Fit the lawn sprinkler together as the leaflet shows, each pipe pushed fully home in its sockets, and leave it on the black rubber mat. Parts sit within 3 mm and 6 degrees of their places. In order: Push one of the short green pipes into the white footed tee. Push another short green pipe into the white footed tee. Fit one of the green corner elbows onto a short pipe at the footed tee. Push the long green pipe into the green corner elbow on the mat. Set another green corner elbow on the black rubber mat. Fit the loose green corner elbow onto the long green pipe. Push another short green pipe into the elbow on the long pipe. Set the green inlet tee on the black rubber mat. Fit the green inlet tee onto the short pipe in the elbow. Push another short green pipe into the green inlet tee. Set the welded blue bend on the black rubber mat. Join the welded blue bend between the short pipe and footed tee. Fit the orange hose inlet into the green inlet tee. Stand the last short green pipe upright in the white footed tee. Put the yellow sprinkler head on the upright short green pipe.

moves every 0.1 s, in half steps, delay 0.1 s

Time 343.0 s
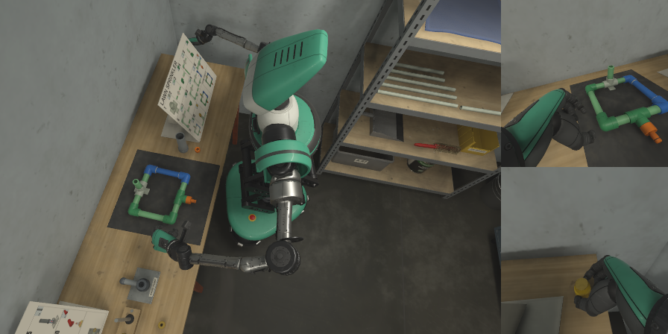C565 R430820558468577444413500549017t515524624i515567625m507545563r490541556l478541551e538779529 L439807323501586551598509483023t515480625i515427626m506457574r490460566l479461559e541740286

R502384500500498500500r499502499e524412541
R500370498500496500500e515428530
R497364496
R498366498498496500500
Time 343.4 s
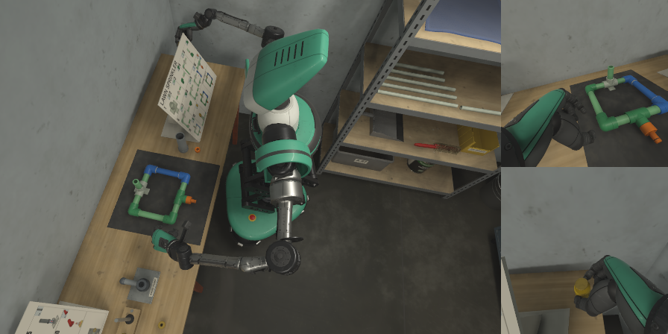C565 R430796558469577444412499548017t515524624i515567625m507545562r490543556l478542551e543763537 L439807323501586551598509483023t515480625i515427626m506457574r490460566l479461559e541740286

R500366500
R502366500500496500500e479470511
R500366498500496500500e473470510
R498370488500496500500e469466511
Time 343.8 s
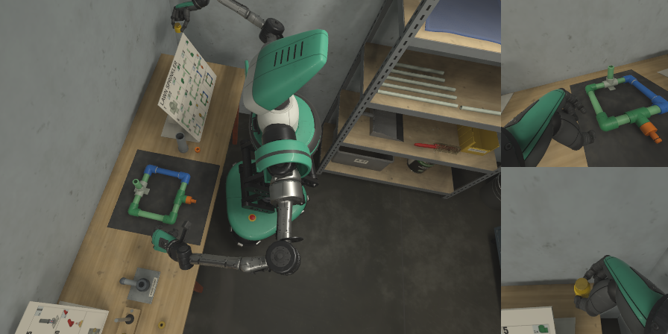C565 R430767558470577443411499546017t515524624i515567625m507545562r490543556l478542551e541756540 L439807323501586551598509483023t515480625i515427626m506457574r490460566l479461559e541740286

R495376466500496500500e471466508
R488394437500496500500
R484422405500496500500
R480458384500496498500
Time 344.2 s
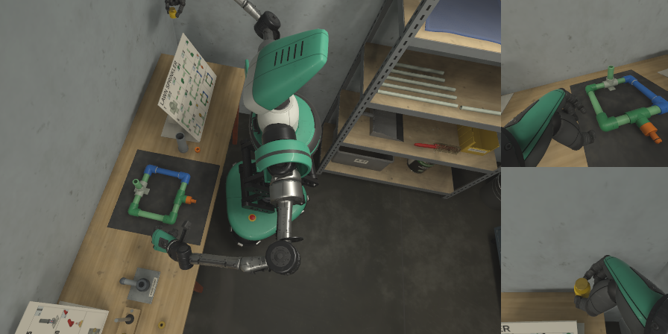C565 R429743548471577443410499544017t515524624i515567625m507545562r490543556l478542551e535749542 L439807323501586551598509483023t515480625i515427626m506457574r490460566l479461559e541740286

R479480374500494500500
R478494372e492494501
R478498370498496500500e482492501
R478500370498494500500
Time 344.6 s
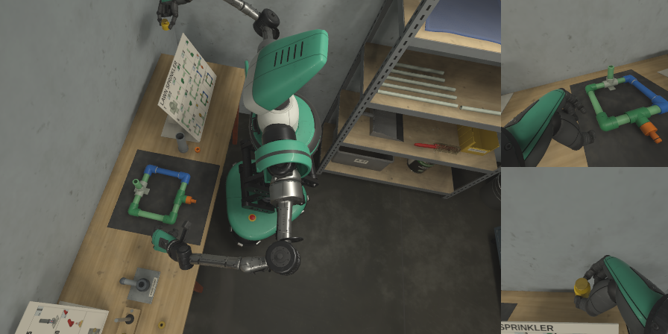C565 R425739521473577442409499541017t515524624i515567625m507545562r490543556l478542551e534746542 L439807323501586551598509483023t515480625i515427626m506457574r490460566l479461559e541740286

R478498370
R480502370500496500500
R478500370500496500500
R478498370500494500500
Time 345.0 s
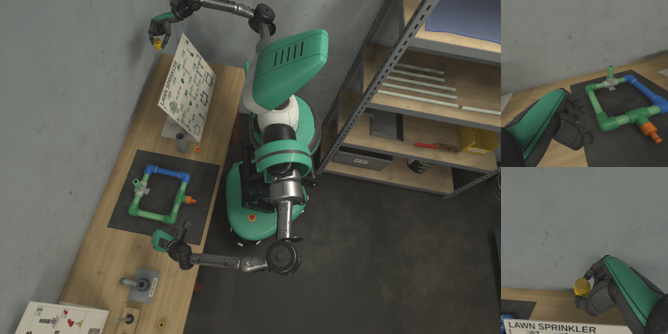C565 R420740494475577441407499538017t515524624i515567625m507545562r490543556l478542551e528741542 L439807323501586551598509483023t515480625i515427626m506457574r490460566l479461559e541740286

R478498370
R478500370498496500500
R478500370498496500500e427434471
R478498370500496502500e423430461
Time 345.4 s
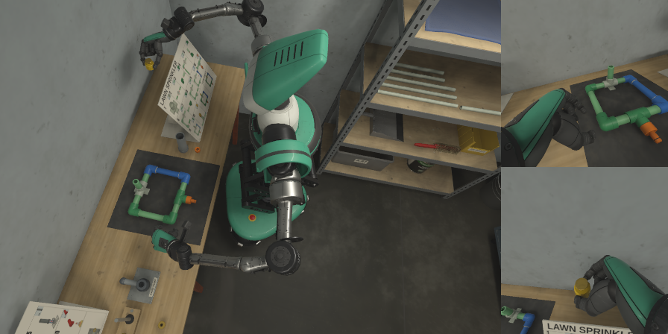C565 R416740466478577440406500534017t515524624i515567625m507545562r490543556l478542551e515730540 L439807323501586551598509483023t515480625i515427626m506457574r490460566l479461559e541740286

R478496372500496502500e421428449
R478500370500496500500
R476498370498496500500
R476498370498496502500
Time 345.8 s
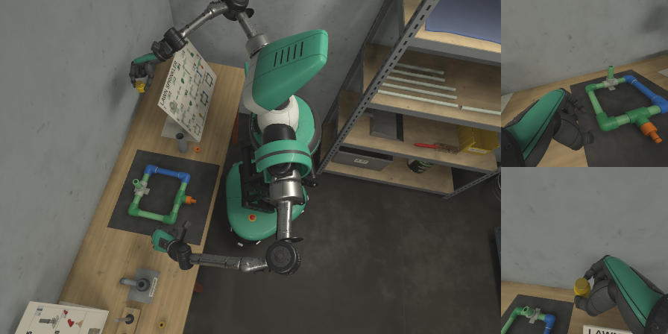C565 R411740438480577440405500531017t515524624i515567625m507545562r490543556l478542551e498715529 L439807323501586551598509483023t515480625i515427626m506457574r490460566l479461559e541740286

R478498372500496502500e428454412
R478498372500496500500e435456403
R476496370e440466398
R476498370498496502500e445476391
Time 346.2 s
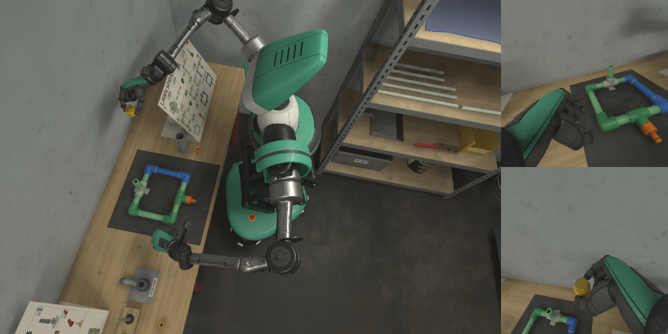C565 R407740410482577439404500528017t515524624i515567625m507545562r490543556l478542551e482705511 L439807323501586551598509483023t515480625i515427626m506457574r490460566l479461559e541740286

R476502370
R477518378500498502500
R479544386500498500500e461516393
R482574410498496500500e469528416
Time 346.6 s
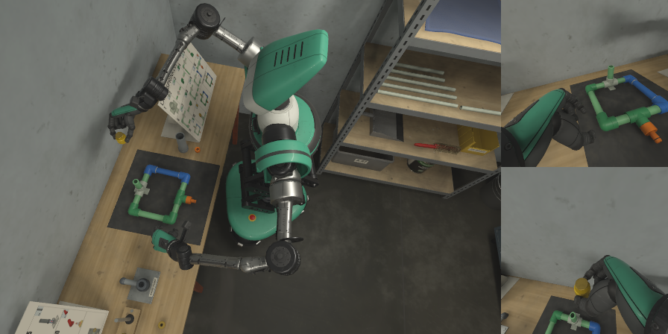C565 R403743383484577439403500526017t515524624i515567625m507545562r490543556l478542551e471703487 L439807323501586551598509483023t515480625i515427626m506457574r490460566l479461559e541740286

R487602443e474542447
R492622475498498502500e475552471
R495630495e477556483
R496626503500498502500e480560491
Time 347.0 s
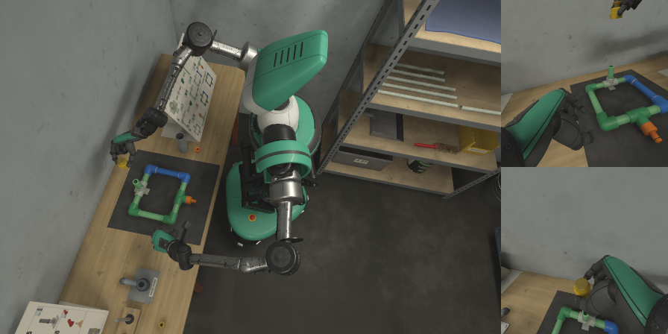C565 R401765371485577438403500523017t515524624i515567625m507545562r490543556l478542551e465711473 L439807323501586551598509483023t515480625i515427626m506457574r490460566l479461559e541740286

R499618504
R500604502500498500500e484576500
R500582502e490564503
R501562504
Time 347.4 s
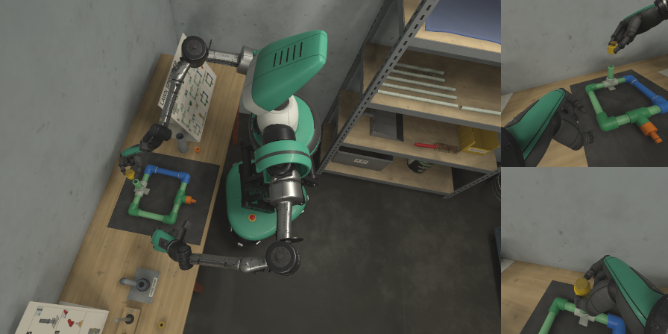C565 R401789372486577437402500522017t515524624i515567625m507545562r490543556l478542551e461725472 L439807323501586551598509483023t515480625i515427626m506457574r490460566l479461559e541741286

R502544502
R500522500
R500510500
Rt500513497
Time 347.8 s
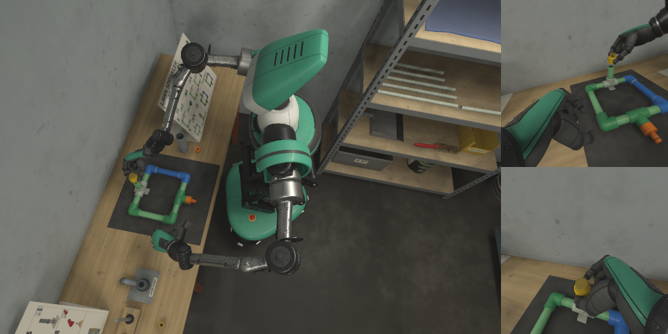C565 R401797372486577437402500522017t515524624i515567625m507545562r490543556l478542551e460732471 L439807323501586551598509483023t515480625i515427626m506457574r490460566l479461559e541740286

hold
hold
hold
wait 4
R502506498500500498500
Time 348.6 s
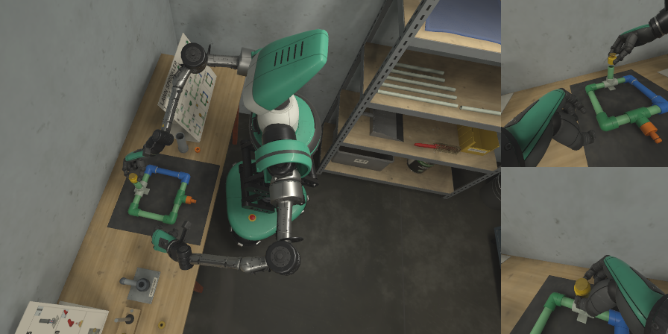C565 R401797372486577437402500522017t514524624i515567625m507545562r490543556l478542551e460732471 L439807323501586551598509483023t515480625i515427626m506457574r490460566l479461559e541740286

R501512494499500494500
R501514494
R500510498
R500510500
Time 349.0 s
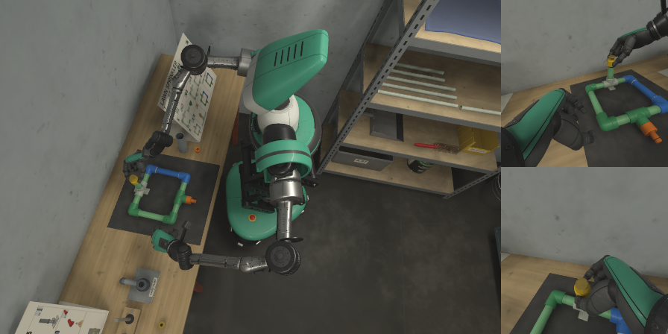C565 R401800371488577437402502522017t514524624i515567625m507545562r490543556l478542551e460733470 L439807323501586551598509483023t515480625i515427626m506457574r490460566l479461559e541740286

R500508500
R500508500
R500508500
hold
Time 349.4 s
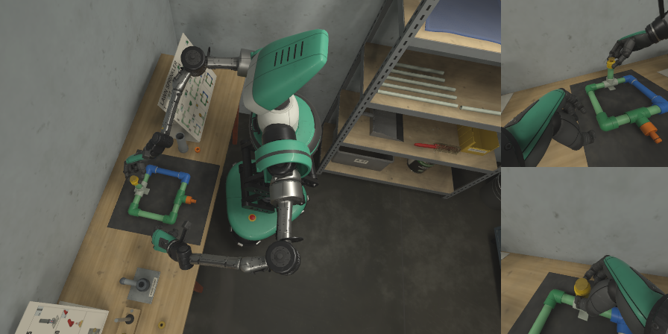C565 R401802371488577437402502522017t514524624i515567625m507545562r490543556l478542551e460735470 L439807323501586551598509483023t515480625i515427626m506457574r490460566l479461559e541740286

hold
hold
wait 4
R502506500
R502512500
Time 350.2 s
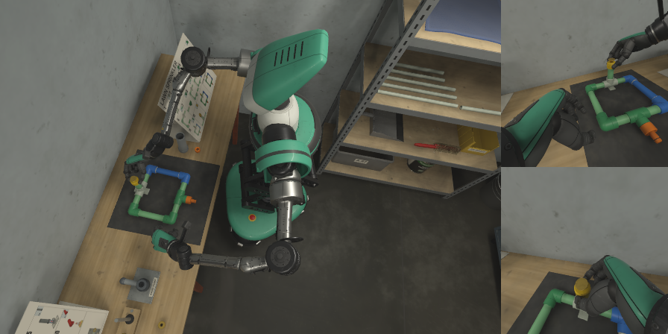C565 R401802371488577437402502522017t514524624i515567625m507545562r490543556l478542551e460735470 L439807323501586551598509483023t515480625i515427626m506457574r490460566l479461559e541740286

R500514500
R500510502
R500506502
hold
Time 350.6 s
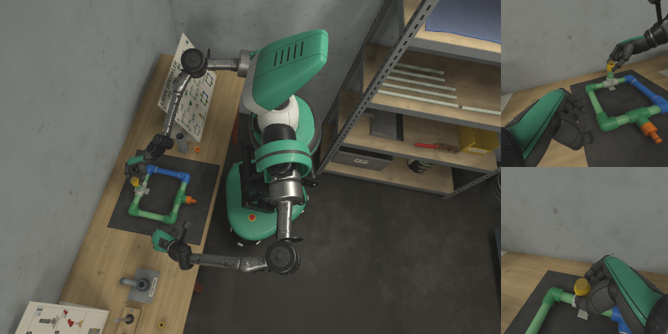C565 R401805371488577437402502522017t514524624i515567625m507545562r490543556l478542551e460737469 L439807323501586551598509483023t515480625i515427626m506457574r490460566l479461559e541740286

hold
Rt502513497
hold
hold
hold
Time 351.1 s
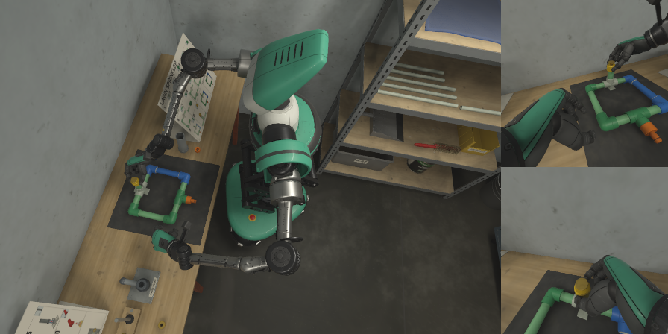C565 R401805371488577437402502522017t515524624i515567625m507545562r490543556l478542551e460737470 L439807323501586551598509483023t515480625i515427626m506457574r490460566l479461559e541740286

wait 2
Rt501506499i501494499
Rt500499500i500499500
Ri500501500
Rt500499500i500501500
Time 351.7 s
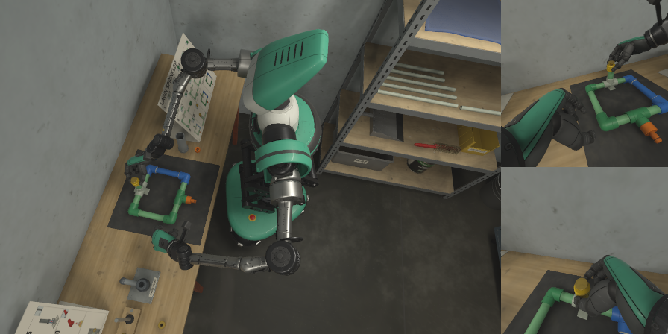C565 R401805371488577437402502522019t515522624i515568626m507545562r490543556l478542551e460737470 L439807323501586551598509483023t515480625i515427626m506457574r490460566l479461559e541740286

Rt500499500i500502500
Rt500498500i500503500
Rt500496500i500505500m500499504r500498504l500499503
Rt500497500m500498507r500499504
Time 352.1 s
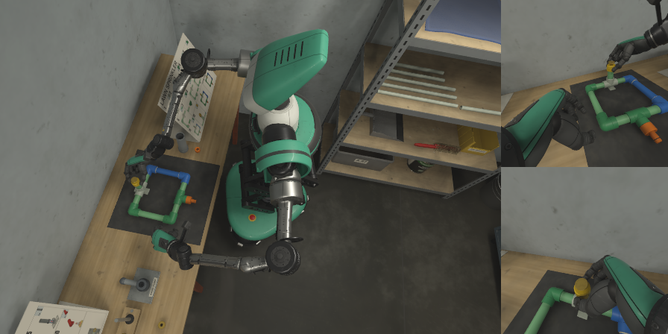C565 R401805371488577437402502522023t515521624i515571626m507545563r490543556l478542551e460737470 L439807323501586551598509483023t515480625i515427626m506457574r490460566l479461559e541740286

Rt500499500m500498508r500498507l501498506
Rm500500506r500500504
R503494506t500498500i500503500m500501504r500501503l500500503 L500492500
R505482517m500501503r500500502l500500502 L502478500
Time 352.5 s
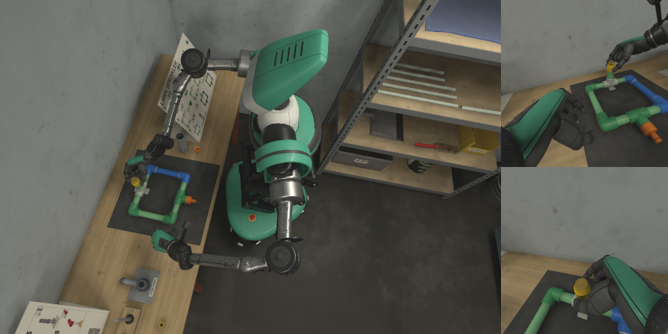C565 R401805371488577437402502522025t515519624i515575626m507543572r490541563l478539557e460737470 L439807323501586551598509483023t515480625i515427626m506457574r490460566l479461559e541740286

R507462531t500498500 L508464511
R509442543500498500500 L519456530
R509416543502496500500t500499500r500499501l501500501 L532458552
R507388535502492500500e515428548 L543468570
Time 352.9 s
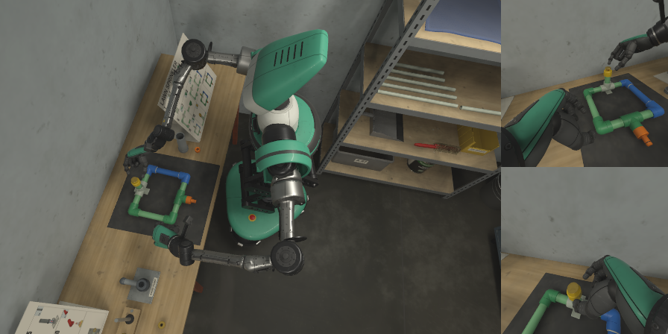C565 R402796378488577437402502521029t515517624i515577626m507544574r490541564l478539559e461733477 L442800327501586551598509483023t515480625i515427626m506457574r490460566l479461559e544739286

R505370521504490501500r500499501e520420535 L545480572
R503364510504490501500r500500501e522424523 L540486563e516494502
R503364506504488501500e522432515 L530488548
R503366508504488501500e525440518 L521492533
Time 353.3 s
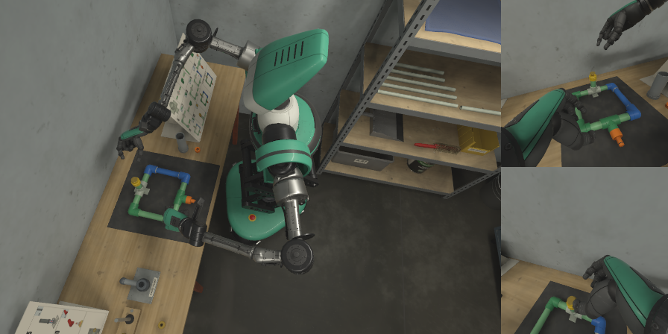C565 R403769382491578438401501515029t515516624i515577626m507544574r490540566l479539559e465718485 L450796341501586551598509483023t515480625i515427626m506457574r490460566l479461559e551736286

R514374524504486501500e529450532 L513496520
R530386548504486501500e537460557
R546416576504486501500e543478581 L501498504
R559448596504486501500e552496599 L500498502
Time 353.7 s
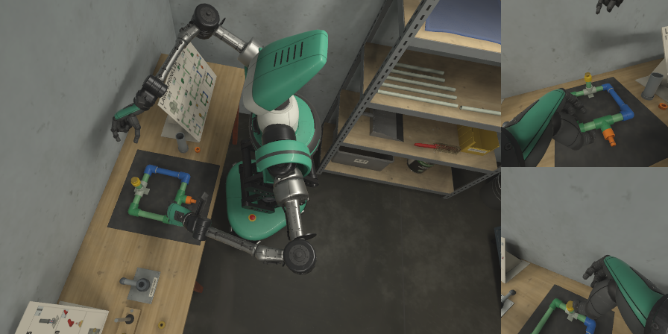C565 R408744389496580440400499505029t515516624i515577626m507544574r490540566l479539560e471707492 L453795344501586551598509483023t515480625i515427626m506457574r490460566l479461559e553736286

R567476609504484501500e561514610
R568494613504484501500e569528611
R568498613504484501500
R570502613506484501500
